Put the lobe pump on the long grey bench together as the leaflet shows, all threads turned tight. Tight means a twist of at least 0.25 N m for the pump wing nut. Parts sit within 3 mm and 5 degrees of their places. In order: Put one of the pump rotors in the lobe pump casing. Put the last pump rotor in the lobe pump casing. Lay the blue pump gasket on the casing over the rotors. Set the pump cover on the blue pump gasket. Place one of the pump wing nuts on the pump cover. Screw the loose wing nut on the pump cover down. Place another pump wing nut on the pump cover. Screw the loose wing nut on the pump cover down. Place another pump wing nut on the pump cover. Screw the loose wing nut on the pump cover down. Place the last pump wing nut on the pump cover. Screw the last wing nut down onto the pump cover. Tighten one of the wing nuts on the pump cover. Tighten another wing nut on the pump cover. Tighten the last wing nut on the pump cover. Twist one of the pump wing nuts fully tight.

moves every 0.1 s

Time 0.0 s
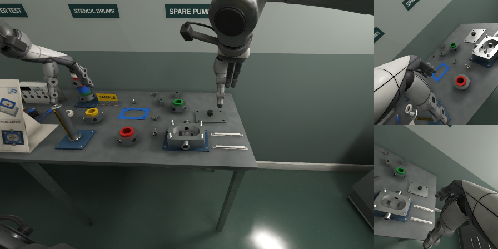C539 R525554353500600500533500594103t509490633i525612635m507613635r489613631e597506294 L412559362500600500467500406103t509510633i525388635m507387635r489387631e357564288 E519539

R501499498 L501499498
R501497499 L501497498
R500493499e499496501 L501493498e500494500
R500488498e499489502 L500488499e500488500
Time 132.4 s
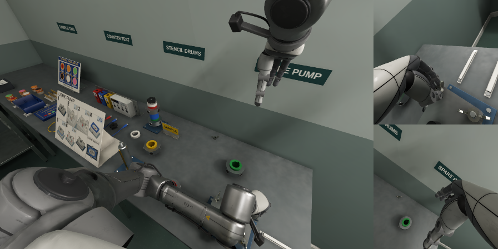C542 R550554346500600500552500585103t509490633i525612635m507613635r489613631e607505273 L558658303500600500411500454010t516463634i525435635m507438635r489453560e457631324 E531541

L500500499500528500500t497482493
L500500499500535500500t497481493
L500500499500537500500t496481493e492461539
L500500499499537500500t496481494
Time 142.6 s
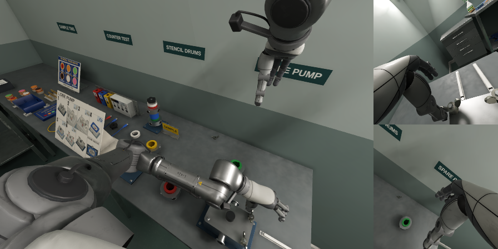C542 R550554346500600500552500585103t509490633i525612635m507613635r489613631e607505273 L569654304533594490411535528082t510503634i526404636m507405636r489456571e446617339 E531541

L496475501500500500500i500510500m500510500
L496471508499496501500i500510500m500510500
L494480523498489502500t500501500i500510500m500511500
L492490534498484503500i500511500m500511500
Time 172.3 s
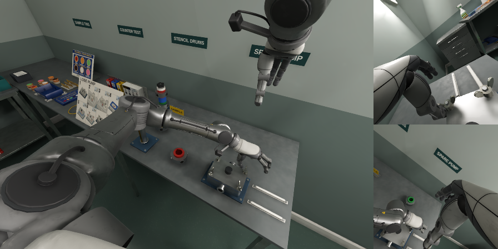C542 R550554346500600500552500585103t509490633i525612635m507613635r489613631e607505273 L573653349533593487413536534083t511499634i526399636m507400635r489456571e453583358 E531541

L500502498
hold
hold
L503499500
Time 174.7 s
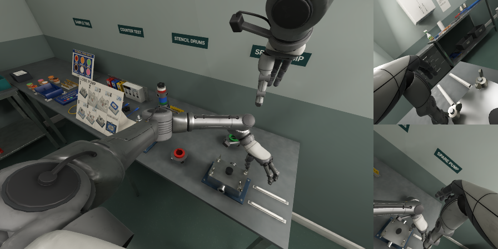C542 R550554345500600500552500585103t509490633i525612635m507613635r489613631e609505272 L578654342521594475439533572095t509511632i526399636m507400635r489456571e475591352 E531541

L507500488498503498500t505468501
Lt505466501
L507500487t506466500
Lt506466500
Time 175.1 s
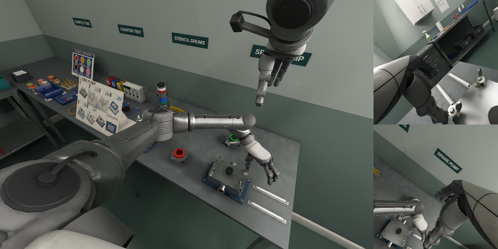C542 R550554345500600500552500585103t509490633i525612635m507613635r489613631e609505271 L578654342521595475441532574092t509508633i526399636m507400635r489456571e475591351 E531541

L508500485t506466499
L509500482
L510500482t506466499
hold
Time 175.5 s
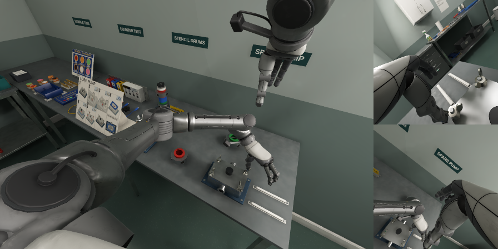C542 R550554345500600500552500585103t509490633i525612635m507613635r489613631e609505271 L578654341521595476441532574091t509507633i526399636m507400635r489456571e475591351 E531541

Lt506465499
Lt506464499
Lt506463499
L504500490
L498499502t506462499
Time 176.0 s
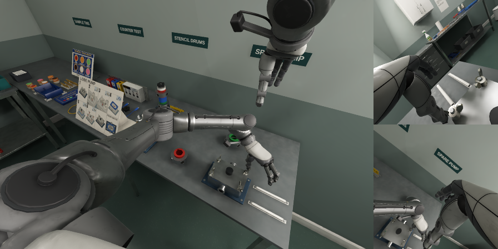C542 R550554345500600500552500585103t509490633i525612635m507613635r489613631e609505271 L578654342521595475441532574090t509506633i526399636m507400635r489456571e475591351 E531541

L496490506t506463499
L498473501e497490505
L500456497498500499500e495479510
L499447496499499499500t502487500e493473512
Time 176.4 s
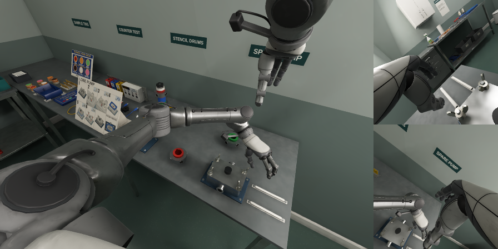C542 R550554345500600500552500585103t509490633i525612635m507613635r489613631e607504272 L575645345522594473442535573058t515474633i526399636m507400635r489456571e471587355 E531541

L495452500500494500500t497519501
L490466501499487500500t496525501
L487483501499482500500t497520500
L486494502500481500500
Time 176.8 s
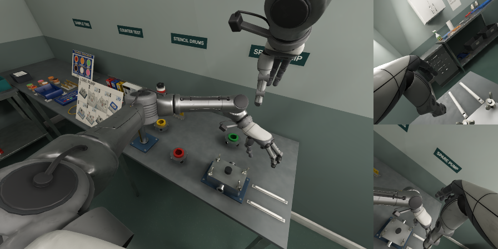C542 R550554346500600500552500585103t509490633i525612635m507613635r489613631e607505273 L572630346526594477430535563079t511495634i526399636m507400635r489456571e459578359 E531541

L487500501500481499500
L487503500500481499500
L487503500500481500500e476481503
L488503501500481500500e480477503
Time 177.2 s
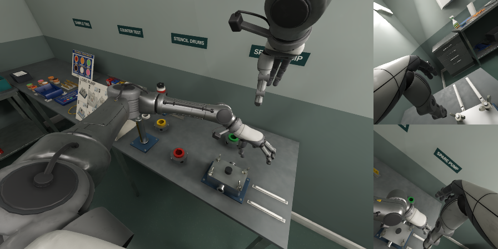C542 R550554346500600500552500585103t509490633i525612635m507613635r489613631e607505273 L567631347531594485416535541082t511498634i526399636m507400635r489456571e447571361 E531541

L488503500500481500500e479494499
L488502497500482499500e473530490
L488502497500482499500e472553482
L488503500500481499500e476556478
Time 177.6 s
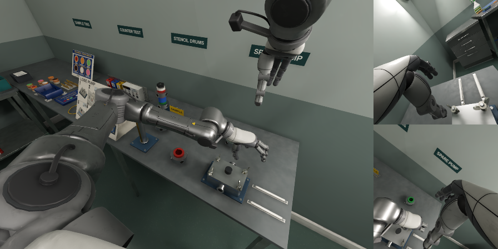C542 R550554346500600500552500585103t509490633i525612635m507613635r489613631e607505273 L562632348534594493408535517082t511498634i526399636m507400635r489456571e435579357 E531541

L488503502500481500500e481553476
L489504502500480500500e486551474
L489504502501479500500e489546474
L488504502501480500500e493541474
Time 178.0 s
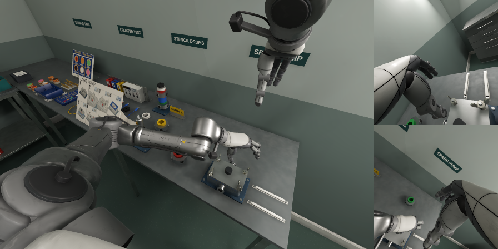C542 R550554346500600500552500585103t509490633i525612635m507613635r489613631e608505273 L557633349535594503407535491082t511498634i526399636m507400635r489456571e428599347 E531541

L487504502501480500500e496538475
L487503502501480500500
L488504502500479500500
L489504503500479501500
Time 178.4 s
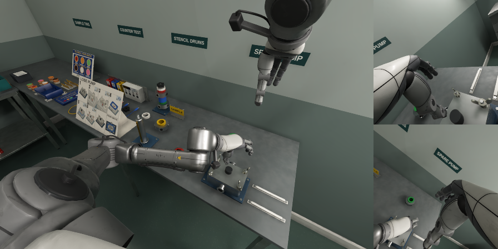C542 R550554346500600500552500585103t509490633i525612635m507613635r489613631e608505273 L552634350534593513414536465082t511498634i526399636m507400635r489456571e427614337 E531541

L488504502501480501500
L488503502501480501500
L488505502500480501500
L488505502500480501500
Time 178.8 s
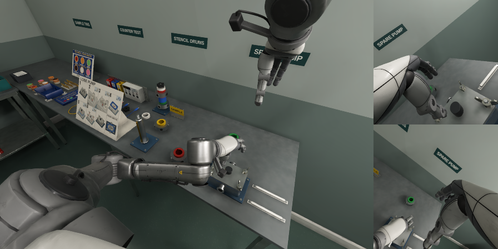C542 R550554346500600500552500585103t509490633i525612635m507613635r489613631e607505273 L547636352529593521427536442082t511498634i526399636m507400635r489456571e429624328 E531541

L488504502500479502500
L488504502500479502500e517516484
L488505502500480501500e516514485
L488505502500480501500
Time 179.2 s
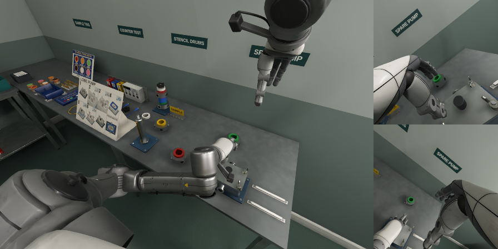C542 R550554346500600500552500585103t509490633i525612635m507613635r489613631e607505273 L542637353522593529446536424082t511498634i526399636m507400635r489456571e435632320 E531541

L488504503500480502500
L488504503500480502500
L488505502500480502500
L488506501500480502500e520509489
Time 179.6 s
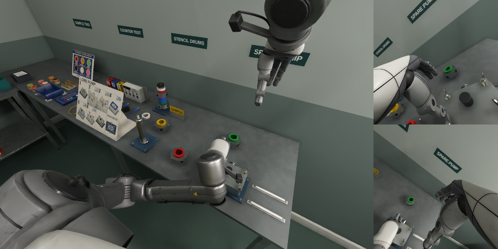C542 R550554346500600500552500585103t509490633i525612635m507613635r489613631e607505273 L537639355513593533469536412082t511498634i526399636m507400635r489456571e442637314 E531541

L489510501500482502500
L493519501500489501500
L497525500499495501500
L498524500
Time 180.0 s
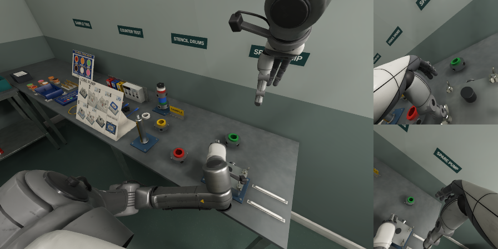C542 R550554346500600500552500585103t509490633i525612635m507613635r489613631e607505273 L533646355506594535485535408082t511498634i526399636m507400635r489456571e445640309 E531541

L499520499
L499516499e495500499
L500512499
L500506499
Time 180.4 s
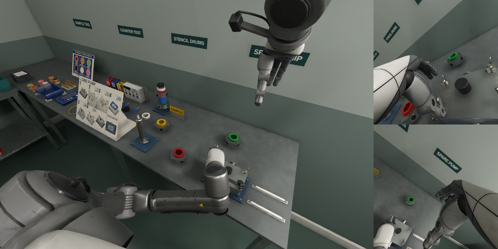C542 R550554346500600500552500585103t509490633i525612635m507613635r489613631e607505273 L533653356506594535485535408082t511498634i526399636m507400635r489456571e443641308 E531541

hold
hold
hold
L496500498
L492501497
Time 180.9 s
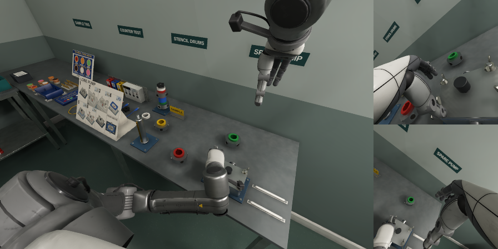C542 R550554346500600500552500585103t509490633i525612635m507613635r489613631e607505273 L533654355506594534485535408082t511498634i526399636m507400635r489456571e442641307 E531541

L490500499
L491499501
L491499502
L492499503
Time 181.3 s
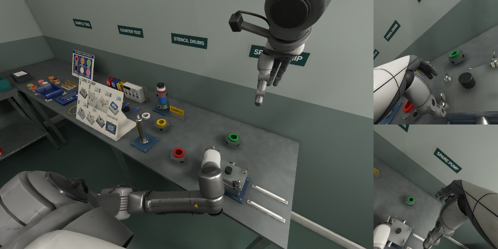C542 R550554346500600500552500585103t509490633i525612635m507613635r489613631e607505273 L530654356506594534485535408082t511498634i526399636m507400635r489456571e438641306 E531541

L493500503
hold
hold
hold
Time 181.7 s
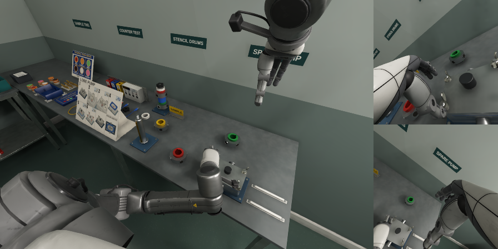C542 R550554346500600500552500585103t509490633i525612635m507613635r489613631e607505273 L528654356506594534486535407083t510499634i526399636m507400635r489456571e437641306 E531541

L493500505
L491500507t500499500
L489500509
L487501510t501496500
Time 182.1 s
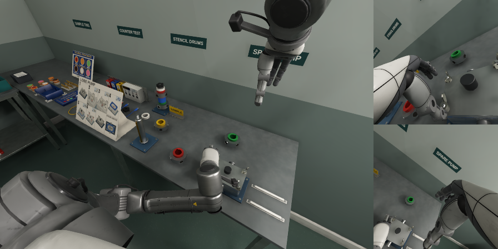C542 R550554346500600500552500585103t509490633i525612635m507613635r489613631e606505274 L528654357507594534487534407087t510503633i526399636m507400635r489456571e436641307 E531541

L486501511t501494501
L484501512t501492501
Lt501490501
Lt502488501
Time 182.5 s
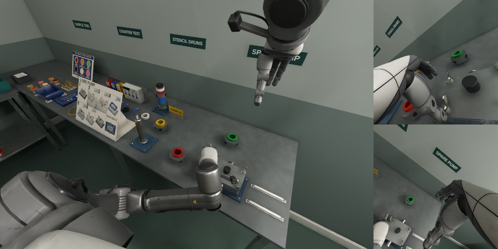C542 R549554346500600500552500585103t509490633i525612635m507613635r489613631e605505275 L527654359507594533490534406090t509506633i526399636m507400635r489456571e435641307 E531541

Lt502486501
Lt502485501
L487501508t503484501e487492511
L494501500t503483501e494495508
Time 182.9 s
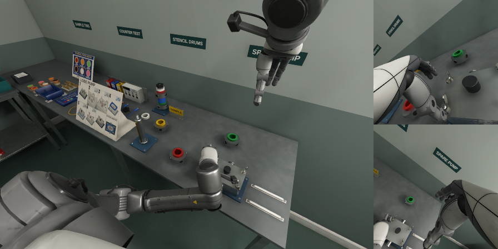C542 R549554346500600500552500585103t509490633i525612635m507613635r489613631e605505275 L527654359507594533491533406088t510505633i526399636m507400635r489456571e436641308 E531541

L501497492t503482501e503498505
L503483493t503483501e507497508
L504468501502503502500e513494515
L513468517501497502500t501491500e528492521
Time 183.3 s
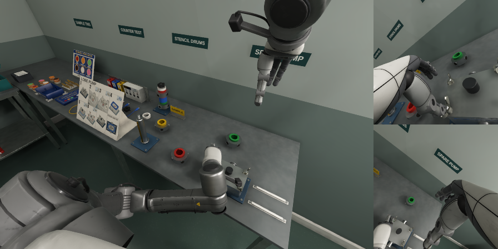C542 R550554346500600500552500585103t509490633i525612635m507613635r489613631e608505273 L530648356506594535488535407073t512489634i526399636m507400635r489456571e442640308 E531541

L525476532500492501500t499503500e543489524
L532486540500489501500t498510500e550487522
L531493539501489501500t498511500e546487518
L520506525501492500500e528493509
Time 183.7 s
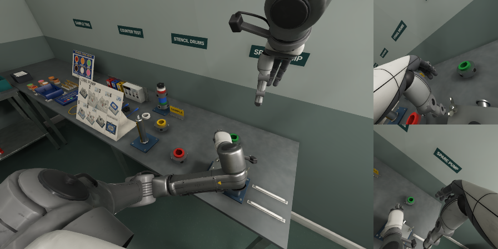C542 R550554346500600500552500585103t509490633i525612635m507613635r489613631e607505273 L541642372499594535500535406079t511495634i526399636m507400635r489456571e460636317 E531541

L508518511
L501522502
L499519499
L500517498
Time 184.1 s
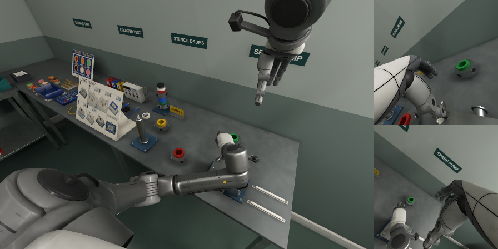C542 R550554346500600500552500585103t509490633i525612635m507613635r489613631e607505273 L543649375498594535504535406082t511498634i526399636m507400635r489456571e462636316 E531541

L501514499
L501508499
hold
hold
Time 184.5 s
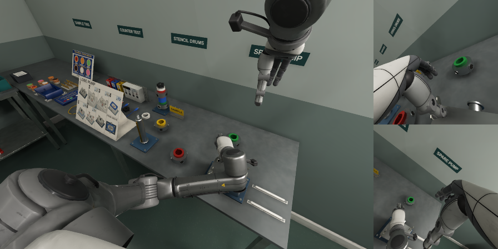C542 R550554346500600500552500585103t509490633i525612635m507613635r489613631e607505273 L543654375498594535504535406082t511498634i526399636m507400635r489456571e461637314 E531541

hold
L496500497
L492501496
L490500497
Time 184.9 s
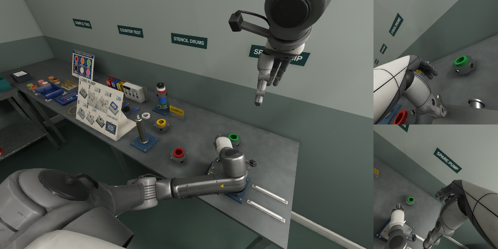C542 R550554346500600500552500585103t509490633i525612635m507613635r489613631e607505273 L542654374499594535504535406082t511498634i526399636m507400635r489456571e460638314 E531541

L490499499
L491499501
L492499502e494497504
L494499502
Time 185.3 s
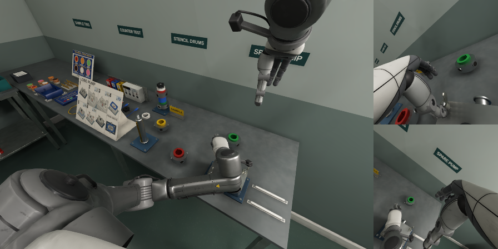C542 R550554346500600500552500585103t509490633i525612635m507613635r489613631e607505273 L538654374499594535504535406083t511499634i526399636m507400635r489456571e456638314 E531541

hold
hold
hold
L498499500500507501500
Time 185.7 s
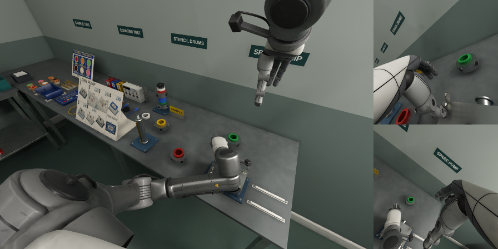C542 R550554346500600500552500585103t509490633i525612635m507613635r489613631e607505273 L538654375499594535504535406083t510499634i526399636m507400635r489456571e456638314 E531541

L498500500500513501500
L498500501500516500500t500499500
L498499502500516500500
L498499502500511500500t500498500
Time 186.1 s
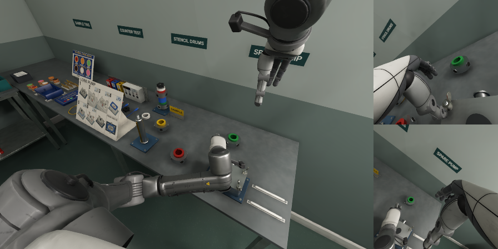C542 R550554346500600500552500585103t509490633i525612635m507613635r489613631e607505273 L538654375505594535485535407084t510500634i526399636m507400635r489456571e447636317 E531541

hold
hold
Lt501497500
L500499500501501500500t501496500
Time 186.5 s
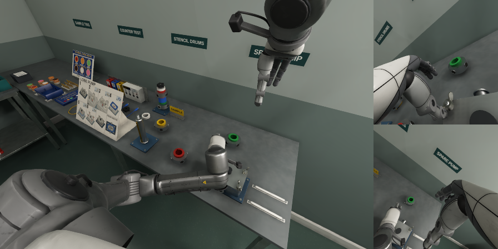C542 R550554346500600500552500585103t509490633i525612635m507613635r489613631e607505273 L538654375507594534482535408084t510500633i526399636m507400635r489456571e445636317 E531541

L500499501501507500500e491494508
L501499502500513500500
L501499504500516500500t501496500
L501499504500516500500t501495501
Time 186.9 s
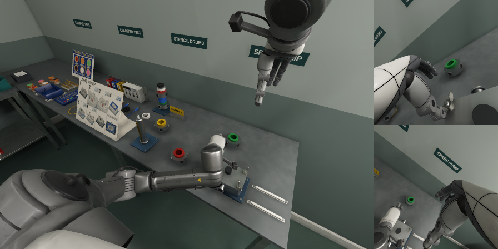C542 R550554346500600500552500585103t509490633i525612635m507613635r489613631e607505273 L539654376512594533468535412084t510500633i526399636m507400635r489456571e440633320 E531541

L500499503501511500500
L499499503t501494501
Lt501492501
Lt501491501
L498500503
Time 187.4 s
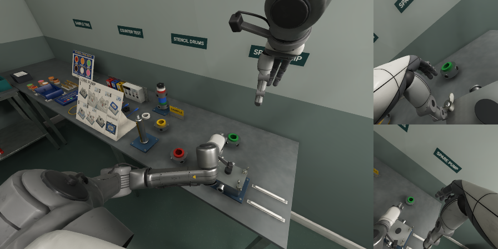C542 R550554346500600500552500585103t509490633i525612635m507613635r489613631e607505273 L540654376515594532461535415086t510502633i526399636m507400635r489456571e436631322 E531541

L499500506t502490501
L500500510t502489501
L500500512
L500500513t502486501
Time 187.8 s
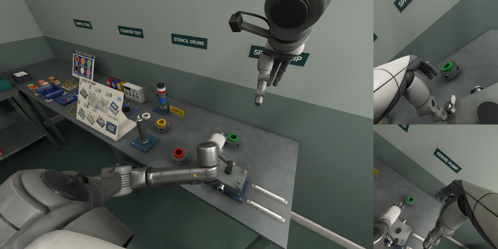C542 R550554346500600500552500585103t509490633i525612635m507613635r489613631e607505274 L541654378515594531461535415088t510505633i526399636m507400635r489456571e438631323 E531541

Lt502484501
L499501510t503482501
L499501509502501500500t503480501
Lt503478501
